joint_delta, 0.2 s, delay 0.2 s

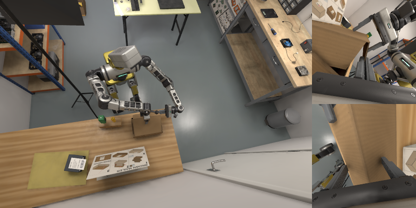R joints 112 -1 -111 72 112 -78 -9, 479 47 162, 10 -3 -99, 97 -23 10, 91. L joints 44 34 -29 60 134 -100 -45, 477 171 147, -24 -97 0, -73 18 66, 2. Torso joints 358. Base. Camera 742 -143 1377, -26 25 -93, 42 90 13

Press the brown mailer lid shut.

R485461501447499498491499 L499499501498501498494498 T501 B500500500
